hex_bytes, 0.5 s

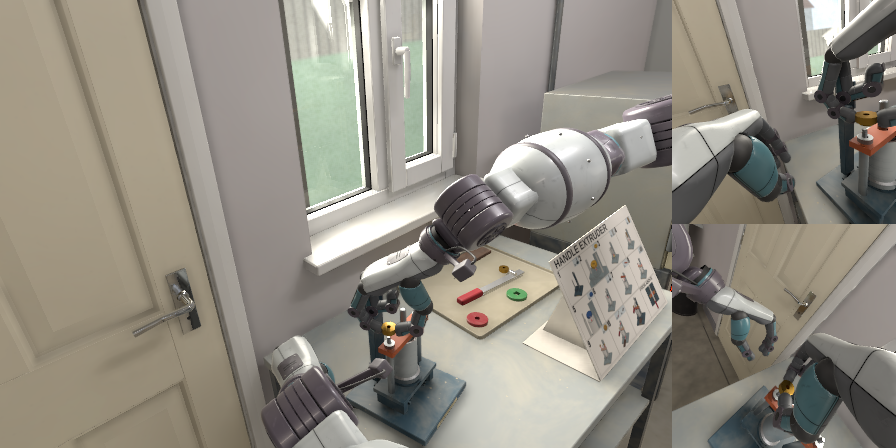R 44 484 593, -4 100 1, -95 -4 32, 8, tips 24 38 132, 26 77 135, 9 56 79. L -79 547 551, 16 88 45, 56 30 -77, 20, tips 22 -38 153, 30 -78 154, 6 -78 155. Base. Camera 663, -4 42 91, 100 9 0

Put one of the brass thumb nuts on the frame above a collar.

8057FD8B7800800800FFF800800800800800800800800800800800800800800800D5D800800800800800800800800800800800800
